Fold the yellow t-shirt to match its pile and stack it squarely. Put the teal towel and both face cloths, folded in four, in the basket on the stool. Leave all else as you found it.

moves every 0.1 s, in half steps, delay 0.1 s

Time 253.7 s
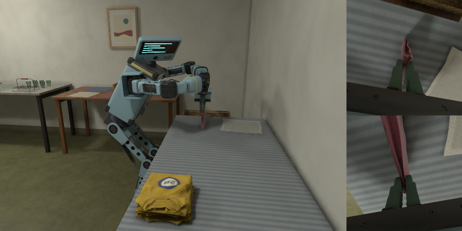C517 R550620668500600500599500484008e493568616 L559621725500600500599500484008e537555799

hold
hold
hold
hold
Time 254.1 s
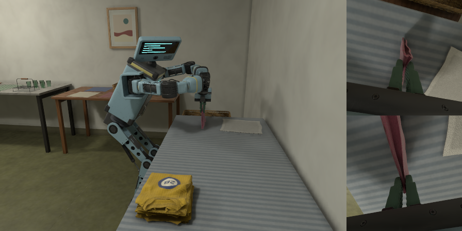C517 R550620668500600500599500484008e493568616 L559621725500600500599500484008e537555799

hold
hold
hold
L499500501
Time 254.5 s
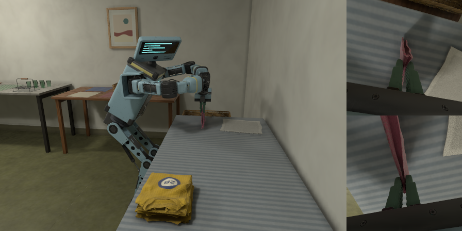C517 R550620668500600500599500484008e493568616 L559621725500600500599500484008e537555799

R494506500500500497500 L493506502500500497500
R487514502500500494500 L487512502500500494500
R482518502500500494500 L483516501500500494500
R482518502498500493500 L482518502498500493500
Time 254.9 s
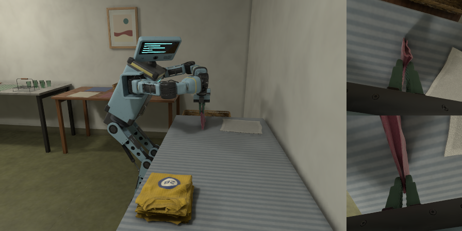C517 R547623669503600500599497484008e491570614 L557623725503600499599497484008e537555800

R482518502498500493500 L480520503500500492500
R480518503498500493500 L480520503500500492500
R477520504498500490500 L480520503498500490500
R477520504498500490500 L477520504498500490500
